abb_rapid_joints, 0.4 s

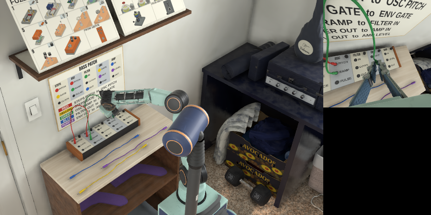R joints 23 24 49 92 -54 64 38, 620 9 154, 43 -37 -83, -3 -92 40, 9. Torso joints 223. Base. Camera -744 1004 1532, 55 -56 -62, -70 -71 1
MoveAbsJ [23.2,23.9,48.5,91.7,-54.4,64.2,38.2], vmax, fine, tool0;
g_MoveTo 9.1;
Set_torso [223.4];
Set_base [0.0,0.0,0.0];

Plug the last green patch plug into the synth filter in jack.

MoveAbsJ [29.6,20.0,50.6,100.8,-53.2,41.7,46.0], vmax, fine, tool0;
g_MoveTo 0.1;
Set_base [0.0,-0.2,0.0];
